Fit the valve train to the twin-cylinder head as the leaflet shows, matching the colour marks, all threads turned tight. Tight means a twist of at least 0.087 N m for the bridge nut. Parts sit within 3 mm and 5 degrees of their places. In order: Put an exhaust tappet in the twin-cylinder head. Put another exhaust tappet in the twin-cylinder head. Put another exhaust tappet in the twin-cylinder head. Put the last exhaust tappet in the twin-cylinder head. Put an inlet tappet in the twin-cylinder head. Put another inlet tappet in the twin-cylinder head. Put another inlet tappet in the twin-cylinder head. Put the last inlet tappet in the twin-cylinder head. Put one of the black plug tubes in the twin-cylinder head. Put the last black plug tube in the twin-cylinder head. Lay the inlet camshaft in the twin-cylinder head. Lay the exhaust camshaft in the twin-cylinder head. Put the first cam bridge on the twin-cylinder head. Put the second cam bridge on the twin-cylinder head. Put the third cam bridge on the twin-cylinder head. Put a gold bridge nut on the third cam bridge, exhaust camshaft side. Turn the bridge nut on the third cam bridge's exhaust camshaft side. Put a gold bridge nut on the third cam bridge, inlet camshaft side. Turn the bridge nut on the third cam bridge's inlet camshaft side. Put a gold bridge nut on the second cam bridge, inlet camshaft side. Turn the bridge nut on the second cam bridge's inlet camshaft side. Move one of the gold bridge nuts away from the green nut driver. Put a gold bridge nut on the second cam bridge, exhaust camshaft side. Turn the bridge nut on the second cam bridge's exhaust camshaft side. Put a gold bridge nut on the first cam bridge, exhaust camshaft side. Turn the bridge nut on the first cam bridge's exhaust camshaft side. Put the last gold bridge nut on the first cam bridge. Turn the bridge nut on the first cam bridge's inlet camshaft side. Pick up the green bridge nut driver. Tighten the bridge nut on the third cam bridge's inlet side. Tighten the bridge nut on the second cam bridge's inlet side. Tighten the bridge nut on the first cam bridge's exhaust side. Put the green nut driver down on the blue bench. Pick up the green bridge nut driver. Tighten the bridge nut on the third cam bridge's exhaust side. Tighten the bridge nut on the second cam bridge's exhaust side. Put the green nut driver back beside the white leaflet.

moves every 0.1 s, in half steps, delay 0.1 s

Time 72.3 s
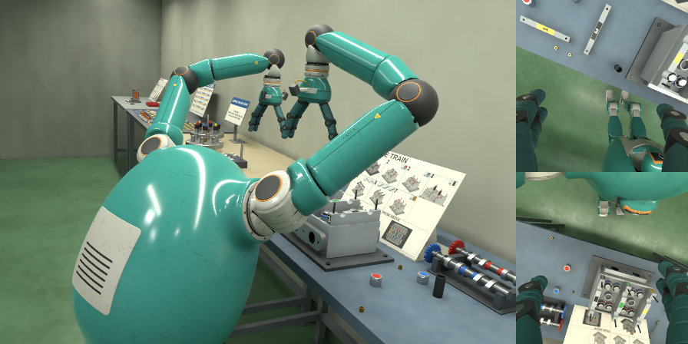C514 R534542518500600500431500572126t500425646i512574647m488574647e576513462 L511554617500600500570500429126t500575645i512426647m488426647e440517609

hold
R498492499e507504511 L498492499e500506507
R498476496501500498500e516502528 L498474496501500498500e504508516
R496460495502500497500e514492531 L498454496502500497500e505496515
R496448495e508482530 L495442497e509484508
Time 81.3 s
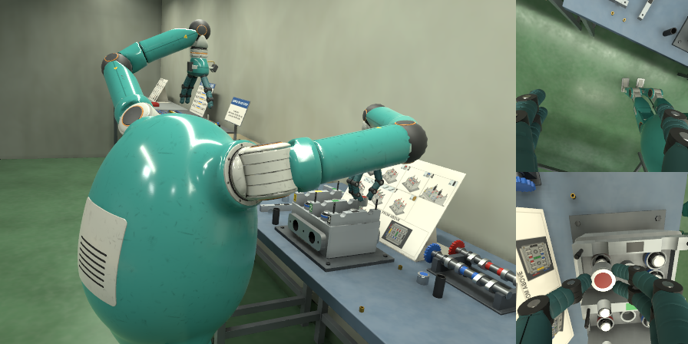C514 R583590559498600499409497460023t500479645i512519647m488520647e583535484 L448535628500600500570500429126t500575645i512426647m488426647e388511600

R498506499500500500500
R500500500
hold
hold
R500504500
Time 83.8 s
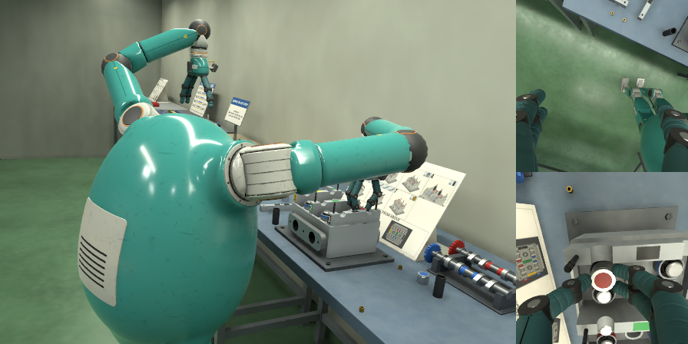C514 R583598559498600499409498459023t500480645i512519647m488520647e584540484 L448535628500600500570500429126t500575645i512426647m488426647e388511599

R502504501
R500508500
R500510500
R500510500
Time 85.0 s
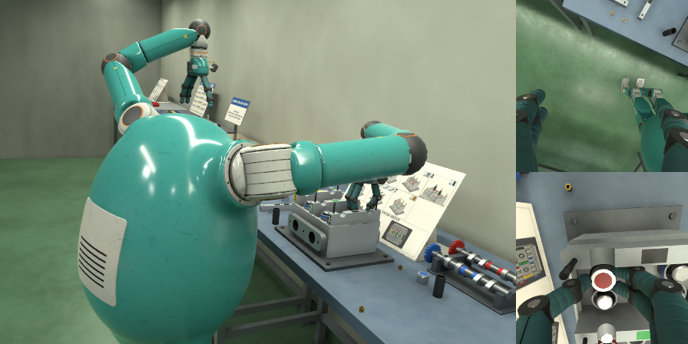C514 R583601559498600499409498459023t500480645i512519647m488520647e584541484 L448535628500600500570500429126t500575645i512426647m488426647e388511599

R500494500500494500500t500498500i500502500m500502500
R500468500t500497500i500503500m500503500e497478501
R499438502t500500499i500500499m500500499e495464501
R499416502t500496500i500505500m500505500e492456502
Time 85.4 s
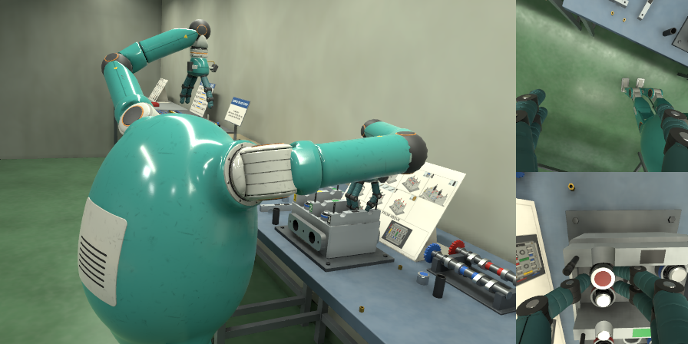C514 R583598559498600499410498456027t500477646i512521647m488521647e584540484 L448535628500600500570500429126t500575645i512426647m488426647e388511600

R498408499t500495500i500505500m500505500
R498426499
R500456500
R500482500 L500500500
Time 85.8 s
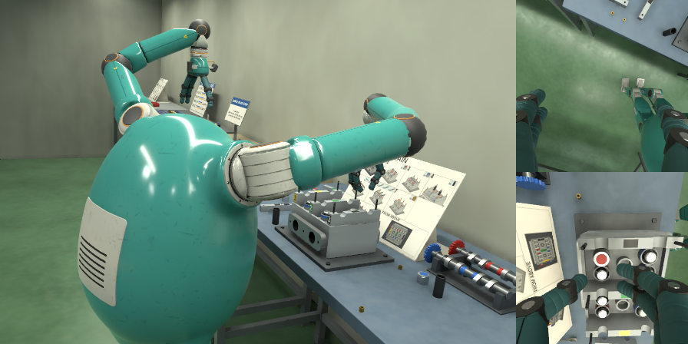C514 R583580559498600499410498456036t500473645i512526647m488526647e582531485 L448535628500600500570500429126t500575645i512426647m488426647e388511600

hold
hold
hold
B501501501
B504503503
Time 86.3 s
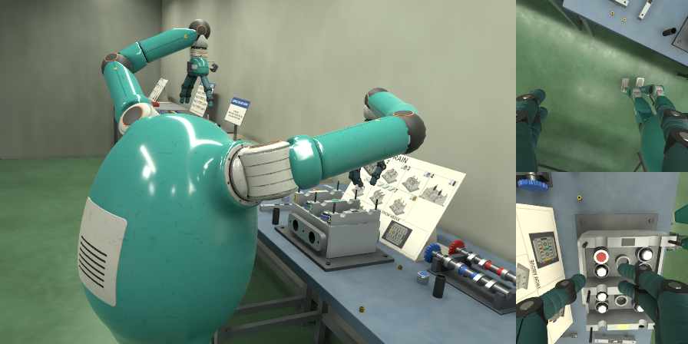C514 R583578559498600499410498456038t500472645i512527647m488527647e581530485 L448535628500600500570500429126t500575645i512426647m488426647e388511600

B508507505
B512512508
B516516511
B520519514
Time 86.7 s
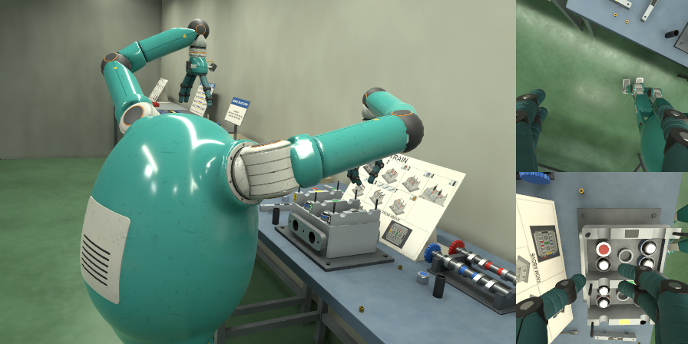C514 R583578565498600499411498454038t500472645i512527647m488527647e582530491 L447535631500600500571500430126t500575645i512426647m488426647e387511603

B523522516
B526525518
B529528521
B532530523
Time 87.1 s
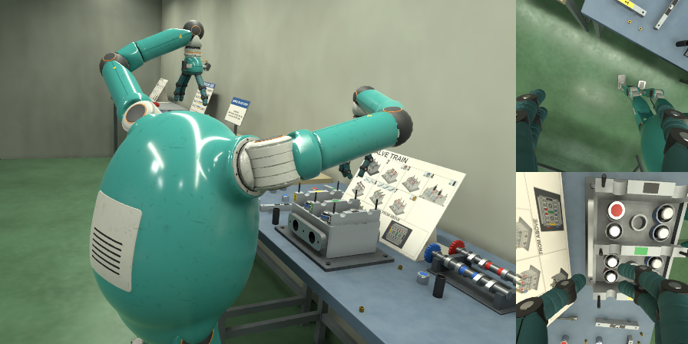C514 R579578585498600499413498450038t500472645i512527647m488527647e582530511 L440535644500600500575500433126t500575645i512426647m488426647e382511613

B534533524
B536535525
B538537526
B539538527
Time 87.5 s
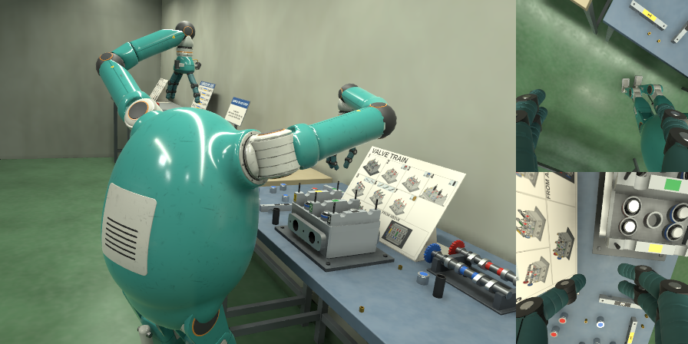C514 R572578614498600499417498444038t500472645i512527647m488527647e580530540 L429535663500600500579500439126t500575645i512426647m488426647e374511627

B540538528
B540539529
B540539529
B539538528
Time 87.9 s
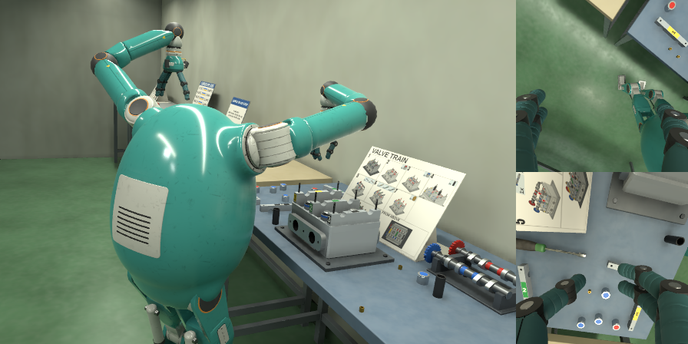C514 R562578647498600499422498437038t500472645i512527647m488527647e576530575 L415535684500600500584500446126t500575645i512426647m488426647e363511643

B539538527
B537537526
B536535525
B534532524
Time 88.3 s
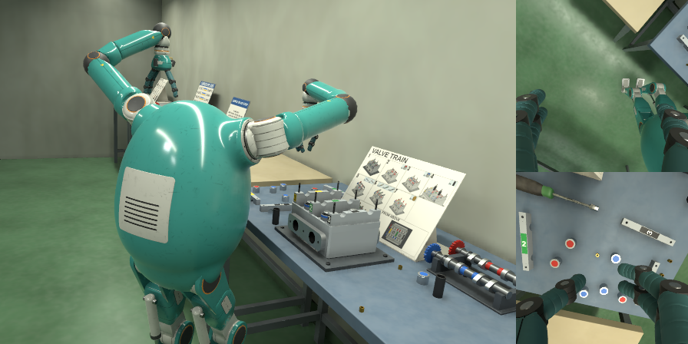C514 R548578679498600498428498431038t500472645i512527647m488527647e569530608 L399535704500600500589500453126t500575645i512426647m488426647e350511658

B531530522
B529528520
B526525518
B522521516
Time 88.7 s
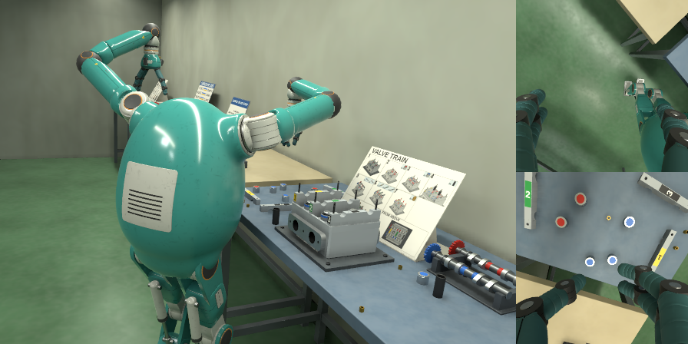C514 R536578704499600498433498426038t500472645i512527647m488527647e561530635 L385535718500600500592500460126t500575645i512426647m488426647e340511670

B519518514
R502498496 B515514511
B511511508
B508507505
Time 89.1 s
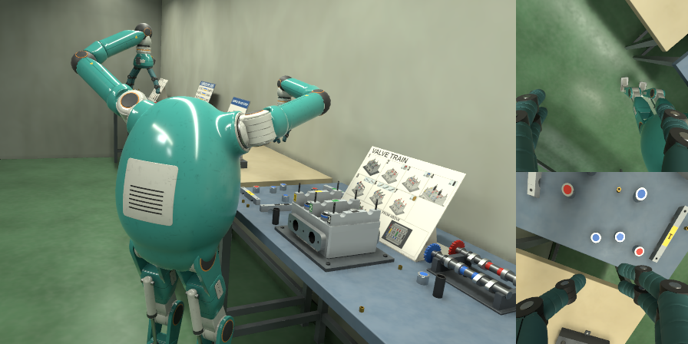C514 R527578719499600498436498423038t500472645i512527647m488527647e555530651 L376535727501600500593500464126t500575645i512426647m488426647e332511676

hold
hold
hold
hold
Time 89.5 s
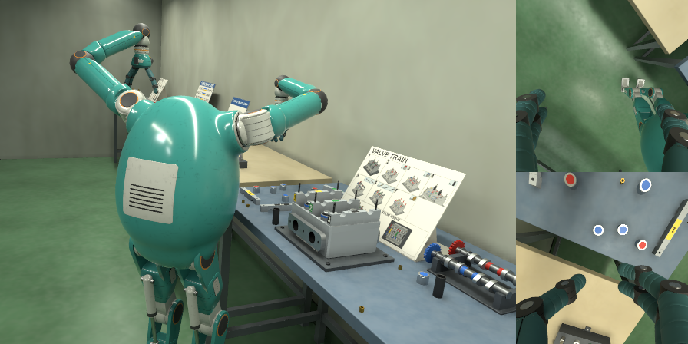C514 R525578723499600498437498422038t500472645i512527647m488527647e554530654 L374535729500600500593500465126t500575645i512426647m488426647e331511678

hold
hold
hold
hold
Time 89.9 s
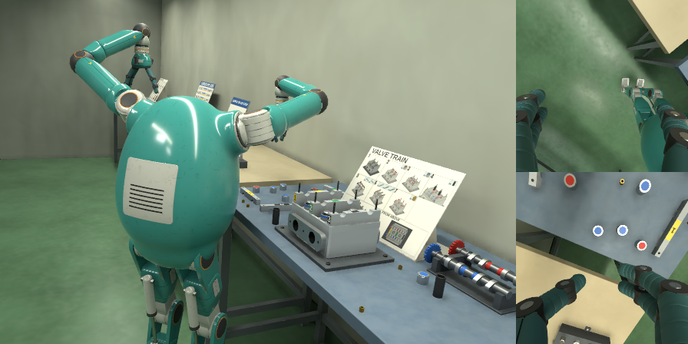C514 R525578722499600498437498422038t500472645i512527647m488527647e554530654 L374535728500600500593500465126t500575645i512426647m488426647e331511678

R518504495500502500500
R540512487500506500500
R561534479500510500500
R576552476502514499500
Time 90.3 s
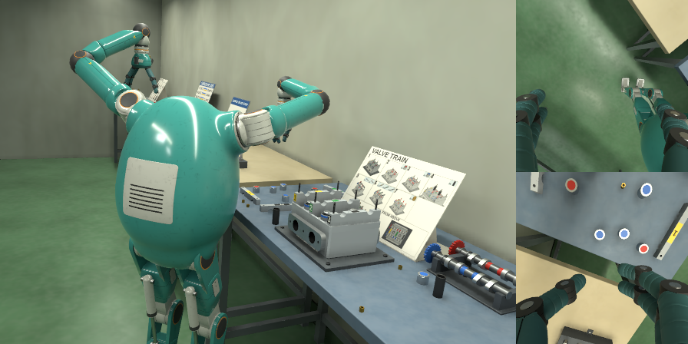C514 R529579721499600498435498424038t500472645i512527647m488527647e556531652 L374535728500600500593500465126t500575645i512426647m488426647e331511678

R581562476502516499500
R578564475502516499500e538524459
R576566476502516499500e533522463
R576568476502518499500
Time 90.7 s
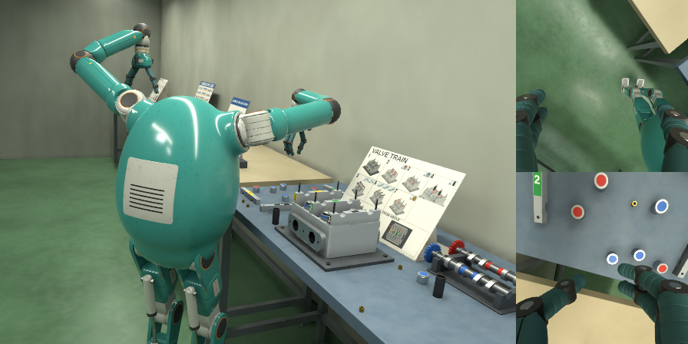C514 R546592716499600499427499432038t500472645i512527647m488527647e566537643 L374535728500600500593500465126t500575645i512426647m488426647e331511678

R573572476499516498500
R570572478499514498500
R562568481502510499500
R549562486502508499500
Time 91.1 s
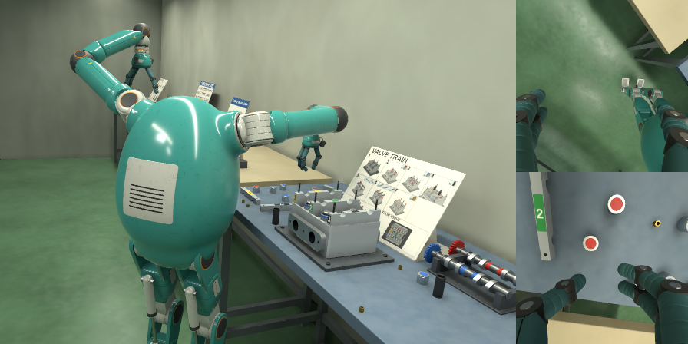C514 R562607711500600499419499441038t500472645i512527647m488527647e571543637 L374535728500600500593500465126t500575645i512426647m488426647e331511678

R526550492
R508538497
R502520499
R500506500
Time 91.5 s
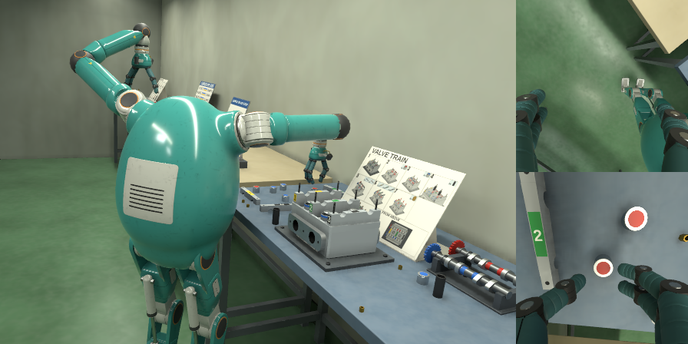C514 R569619709500600500417500444038t500472645i512527647m488527647e573549634 L374535728500600500593500465126t500575645i512426647m488426647e331511678

hold
hold
R500518500
R499534498
R499536498e498510501
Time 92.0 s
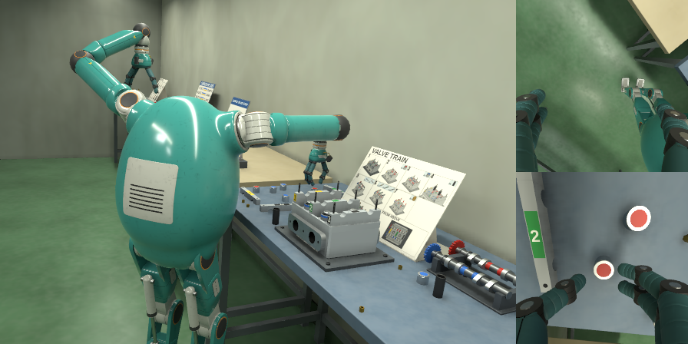C514 R569621709500600500417500444038t500472645i512527647m488527647e573550634 L374535728500600500593500465126t500575645i512426647m488426647e331511678

R500526500
R500514500
hold
hold
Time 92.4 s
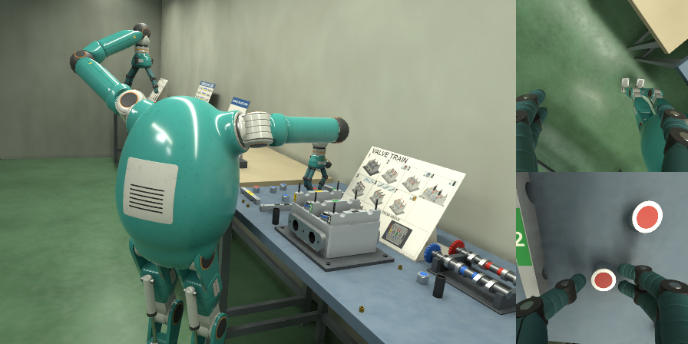C514 R569627708500600500417500444038t500472645i512527647m488527647e572552635 L374535728500600500593500465126t500575645i512426647m488426647e331511678

Rt500504500i500496500m500496500
Rt500505500i500495500m500495500
Ri500495500m500495500
Rt500505500i500495500m500495500
Rt500505500i500495500m500495500
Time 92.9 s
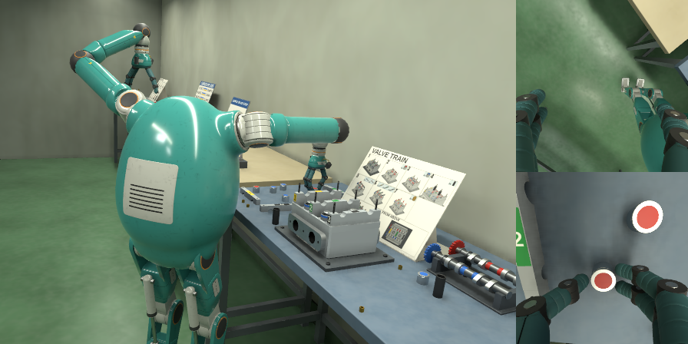C514 R569627708500600500417500444030t500476645i512523647m488523647e572552635 L374535728500600500593500465126t500575645i512426647m488426647e331511678

Rt500502500i500499500m500498500
Rt500503499i500498499m500498499
Rt500505498i500496498m500496498
hold
Rt500505498i500495499m500495499
Rm500496499
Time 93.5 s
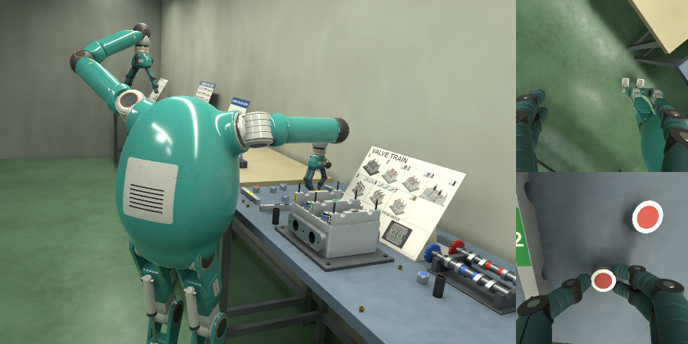C514 R569627708500600500417500444023t500479645i512519646m488519646e572552635 L374535728500600500593500465126t500575645i512426647m488426647e331511678

hold
Ri500496499
R500494500
R500464500
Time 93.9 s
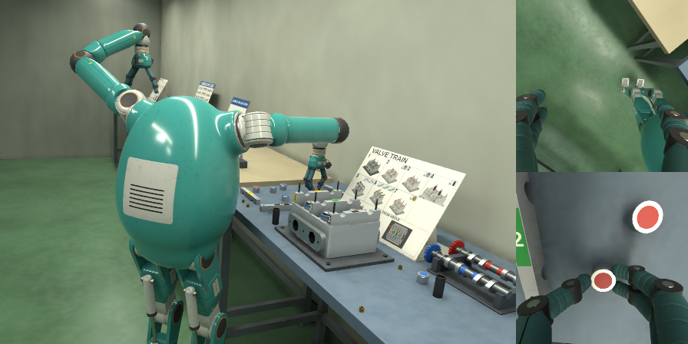C514 R569627708500600500417500444023t500480645i512519646m488519646e572552635 L374535728500600500593500465126t500575645i512426647m488426647e331511678

R500434500
R499432498
R499452498
R500472500
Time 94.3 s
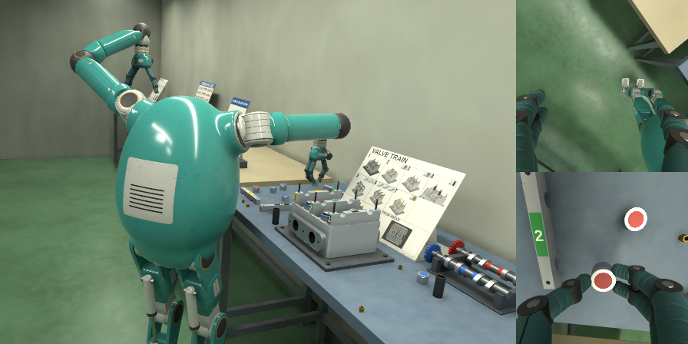C514 R569616708500600500417500444023t500480645i512519646m488519646e573547634 L374535728500600500593500465126t500575645i512426647m488426647e331511678

hold
hold
hold
B500500499
B497502490
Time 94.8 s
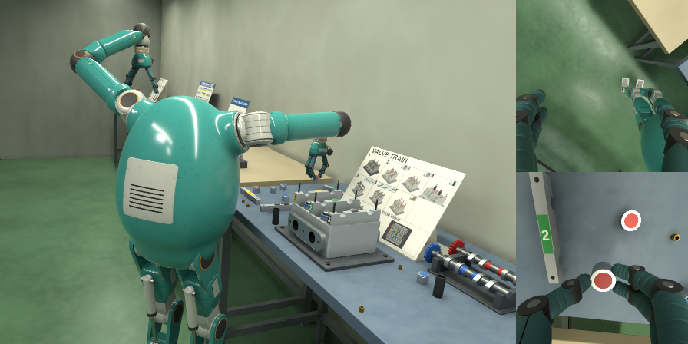C514 R569613708500600500417500444023t500480645i512519646m488519646e573546633 L374535728500600500593500465126t500575645i512426647m488426647e331511678

B493506473
R499498498 B489509455
B486512444
B485513441
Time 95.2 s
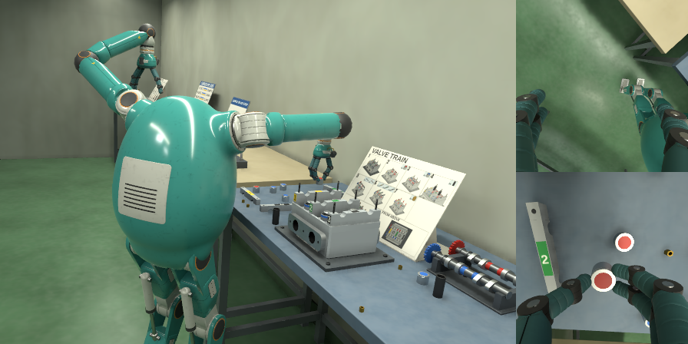C514 R573613697500600500413500450023t500480645i512519646m488519646e571546622 L380535732500600500590500457126t500575645i512426647m488426647e333511684

B486512446
B489509457
B494505474
hold
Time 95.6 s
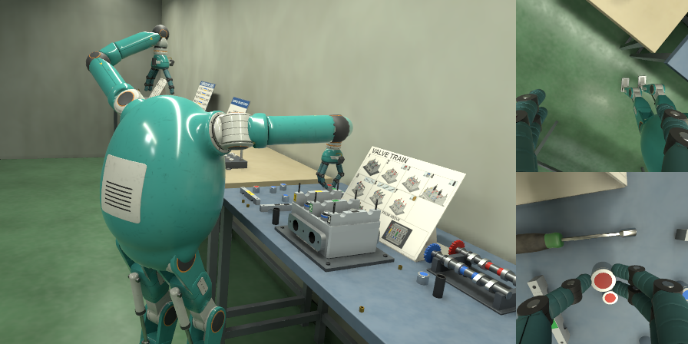C514 R578613671500600500406500465023t500480645i512519646m488519646e564546597 L393535737500600500582500443126t500575645i512426647m488426647e340511698

hold
hold
hold
hold
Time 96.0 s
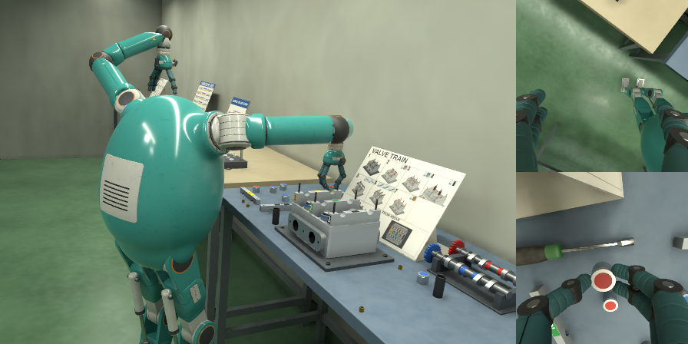C514 R579613669500600500406500466023t500480645i512519646m488519646e564546595 L395535737500600500582500442126t500575645i512426647m488426647e341511699

R499486489
R498472475
R497458458500498500500
R494452439
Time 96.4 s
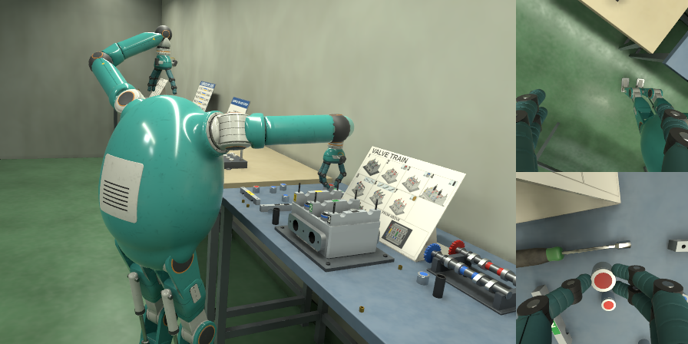C514 R578610666500600500406500466023t500480645i512519646m488519646e564544592 L395535737500600500582500442126t500575645i512426647m488426647e341511699

R494446424499498502500
R494444415499498502500
R493446413
R493448410499496502500
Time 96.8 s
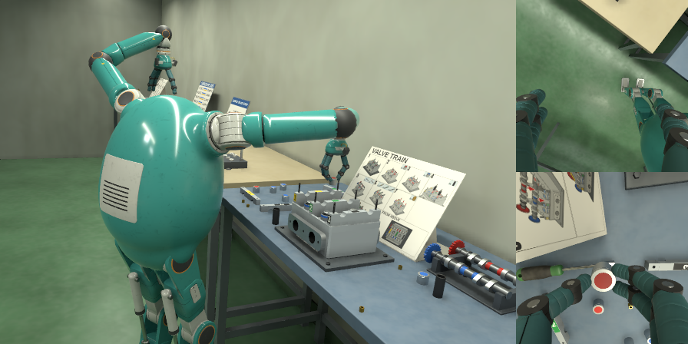C514 R577598650500600500406500465023t500480645i512519646m488519646e565538576 L395535737500600500582500442126t500575645i512426647m488426647e341511699

R492450408
R492452408499498502500
R493456407499498502500
R493460404499498502500
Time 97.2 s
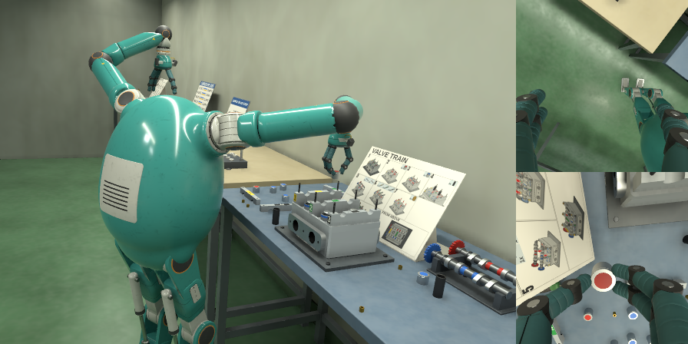C514 R576586628500600500407500463023t500480645i512519646m488519646e559529552 L395535737500600500582500442126t500575645i512426647m488426647e341511699

R492464401499498502500
R491468403499496502500
R492474401
R492484398
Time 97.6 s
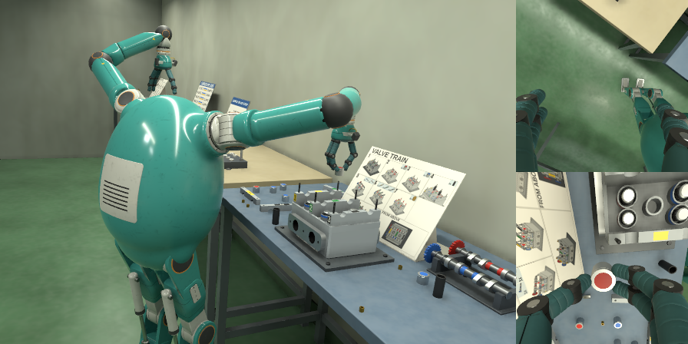C514 R574579609500600499408500461023t500480645i512519646m488519646e551525538 L395535737500600500582500442126t500575645i512426647m488426647e341511699

R491506400499498502500e435490426
R493526410e437494435
R496548434500498500500
R499562462
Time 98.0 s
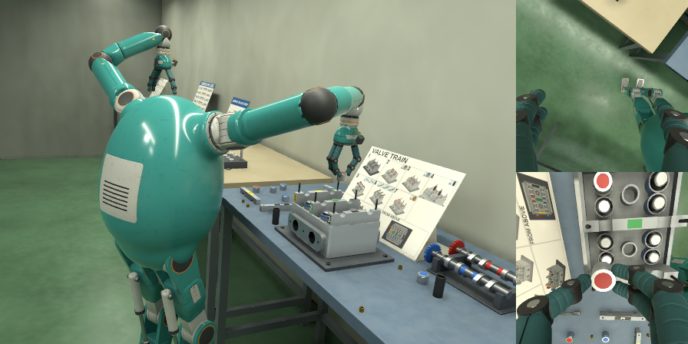C514 R573580587499600499409499460023t500480645i512519646m488519646e537522522 L395535737500600500582500442126t500575645i512426647m488426647e341511699

R500554484
R501540496
R500520500
hold
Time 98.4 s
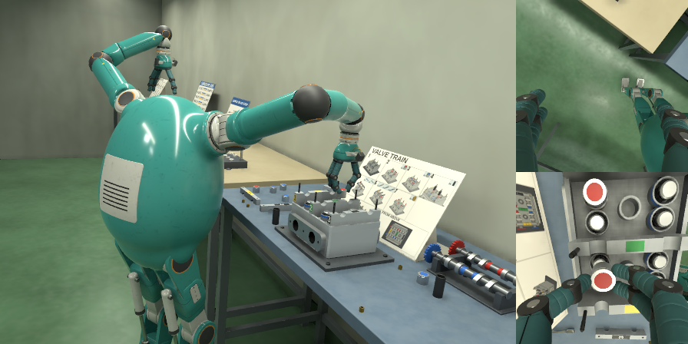C514 R573591582499600499409499459023t500480645i512519646m488519646e534521519 L395535737500600500582500442126t500575645i512426647m488426647e341511699

R500500500
R500500500
hold
R503504500
R504508501
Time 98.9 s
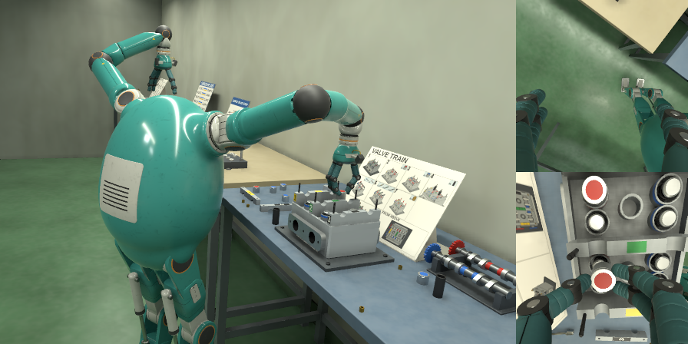C514 R573592582499600499409499459023t500480645i512519646m488519646e534521519 L395535737500600500582500442126t500575645i512426647m488426647e341511699

R504510501497500500500
R506508500
R504510501
R502510501
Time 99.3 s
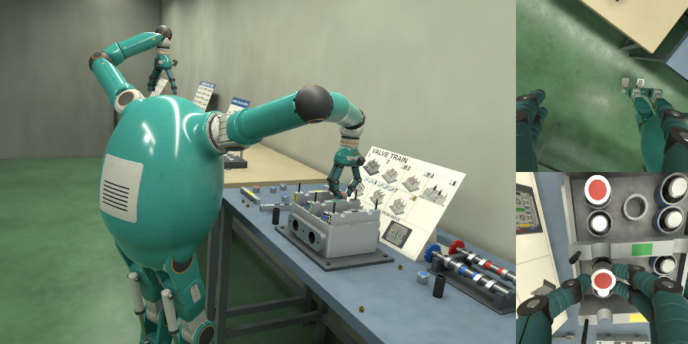C514 R574594582499600498409498459023t500480645i512519646m488519646e535521520 L395535737500600500582500442126t500575645i512426647m488426647e341511699

R500510500
R500510497
R501510498
R501508498
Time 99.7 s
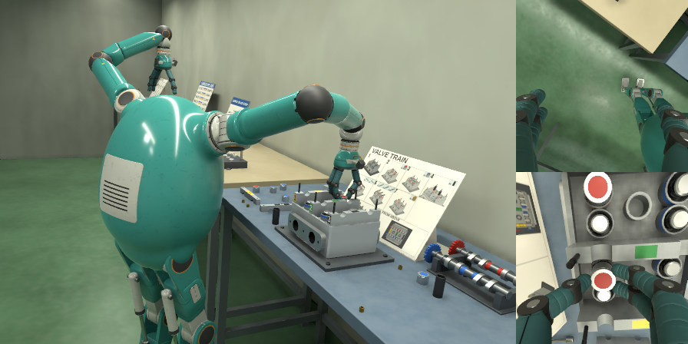C514 R574597582499600498409498459023t500480645i512519646m488519646e536521521 L395535737500600500582500442126t500575645i512426647m488426647e341511699

R502504501
R500500503
R500500503
R499502502
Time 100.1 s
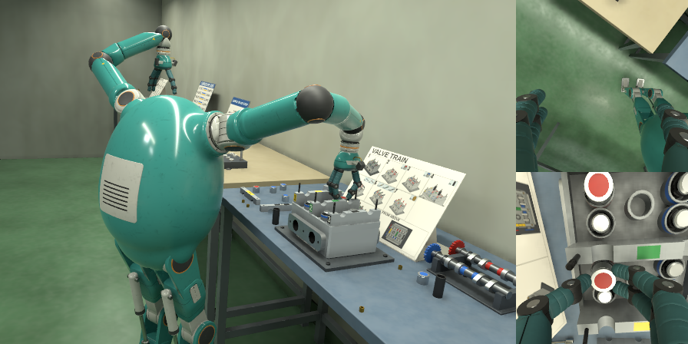C514 R574598582499600498409498459023t500480645i512519646m488519646e536521521 L395535737500600500582500442126t500575645i512426647m488426647e341511699

R497502500
R497502497
hold
R501500498
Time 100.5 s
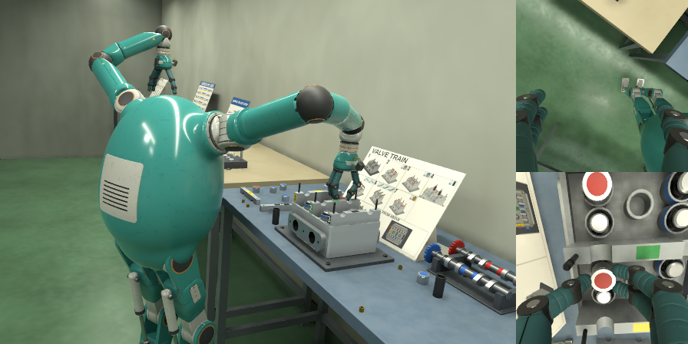C514 R574598582499600498409499459023t500480645i512519646m488519646e536521521 L395535737500600500582500442126t500575645i512426647m488426647e341511699

hold
R503502500
hold
R502504501
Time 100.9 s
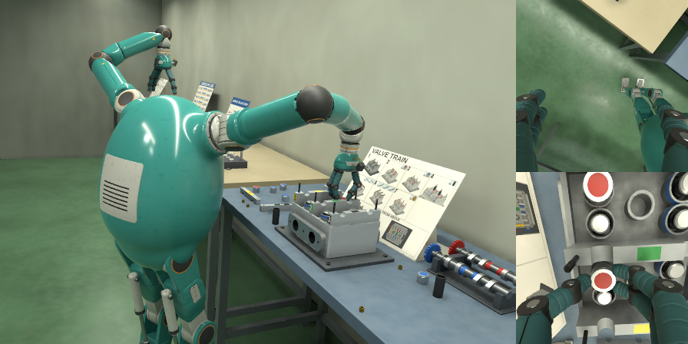C514 R574598582499600498409498459023t500480645i512519646m488519646e536521521 L395535737500600500582500442126t500575645i512426647m488426647e341511699

R499506502
R497510500
R500510500
R500508500
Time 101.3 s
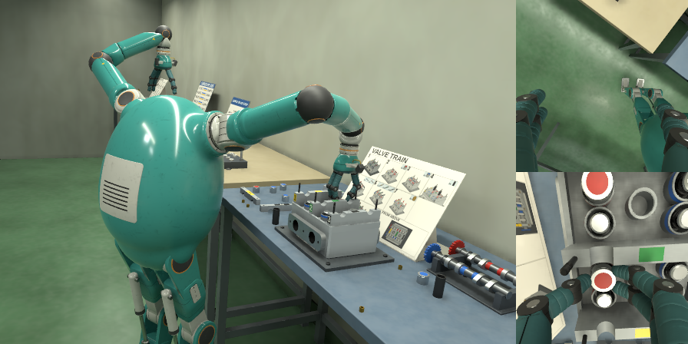C514 R574600582499600498409498459023t500480645i512519646m488519646e536521521 L395535737500600500582500442126t500575645i512426647m488426647e341511699

R500506500
hold
hold
R500500500500498500500t500504499m500497499
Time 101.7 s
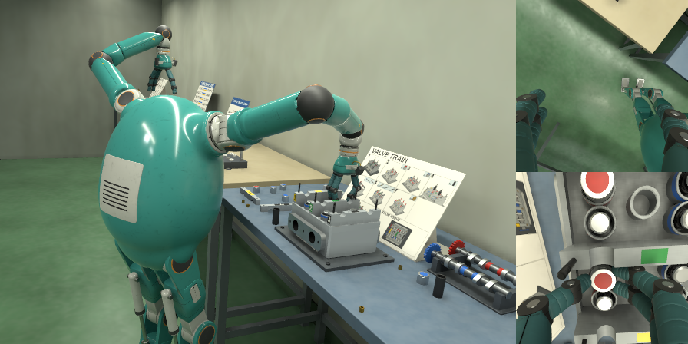C514 R574601582499600498409498459023t500480645i512519646m488519646e536521521 L395535737500600500582500442126t500575645i512426647m488426647e341511699

R500500500500496500500t500502500i500498500m500499500
R500498500500496500500t500499500i500501500m500501500
R500494500500496500500t500498500i500502500m500502500
R500476500t500497500i500503500m500503500
